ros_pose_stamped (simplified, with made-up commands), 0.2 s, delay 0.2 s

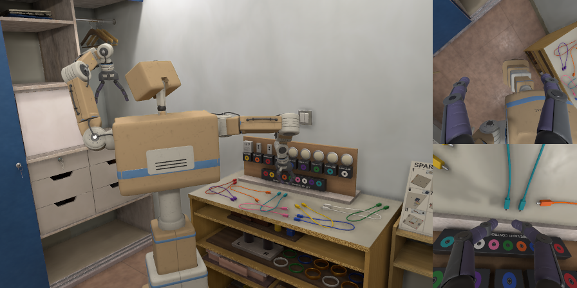R 137 -665 85, 24 -25 -94, 77 64 2, 24, tips 0 -21 146, 0 20 147. L 333 197 588, 15 -1 -99, 0 -100 1, 126, tips 0 75 146, 0 -74 147. Base. Camera -1435 204 741, 93 -28 -23, -30 -95 -5
right_pose: {position: {x: 0.1374, y: -0.6653, z: 0.0853}, orientation: {x: 0.417, y: 0.891, z: -0.065, w: 0.164}}
right_gripper: {position: 0.0242}
right_thumb: {thumb_x: 0.0000, thumb_y: -0.0209, thumb_z: 0.1460}
right_index: {index_x: 0.0000, index_y: 0.0199, index_z: 0.1466}
left_pose: {position: {x: 0.3331, y: 0.1970, z: 0.5883}, orientation: {x: 0.997, y: -0.001, z: 0.077, w: 0.003}}
left_gripper: {position: 0.1261}
left_thumb: {thumb_x: 0.0000, thumb_y: 0.0746, thumb_z: 0.1460}
left_index: {index_x: 0.0000, index_y: -0.0741, index_z: 0.1465}
base: {forward: 0.0000, left: 0.0000, turn_left: 0.000}

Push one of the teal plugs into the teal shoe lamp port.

right_pose: {position: {x: 0.1426, y: -0.6615, z: 0.0521}, orientation: {x: 0.450, y: 0.873, z: -0.085, w: 0.170}}
right_gripper: {position: 0.0244}
right_index: {index_x: 0.0000, index_y: 0.0203, index_z: 0.1470}
left_pose: {position: {x: 0.3328, y: 0.1968, z: 0.5884}, orientation: {x: 0.997, y: -0.001, z: 0.078, w: 0.003}}
